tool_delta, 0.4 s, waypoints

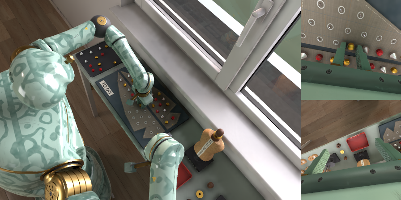R 74 753 168, 0 100 0, -44 0 90, 110. L 31 1030 561, 0 100 1, -59 -1 80, 25. Base. Camera 1847, 6 87 49, 100 -7 0

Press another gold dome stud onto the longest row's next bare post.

R500500500 L500504485499501500500 B500500500
